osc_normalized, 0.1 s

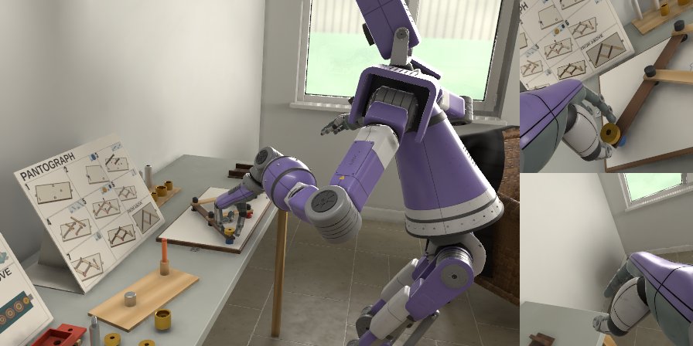R 395 -483 1001, 79 21 -58, 25 -97 0, 19, tips 15 23 124, 15 71 126, 7 44 74, -10 40 66. L 429 272 872, 0 0 -100, -93 -38 0, 14, tips 3 -26 124, 27 -66 125, 7 -44 70, -10 -41 62. Base. Camera -103 1367 1422, 36 -88 -30, -92 -39 4

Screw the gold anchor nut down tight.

[0.000, 0.000, 0.000, 0.000, 0.000, 0.000, 0.61, 0.000, 0.000, 0.000, 0.000, 0.000, 0.000, 0.000, 0.000, 0.000, 0.000, 0.000, 0.000, 0.000, 0.000, 0.000, 0.000, 0.000, 0.000, 0.61, 0.009, -0.007, 0.001, -0.001, 0.012, 0.001, 0.000, 0.000, 0.000, 0.000, 0.000, 0.000, 0.000, 0.000, 0.000]
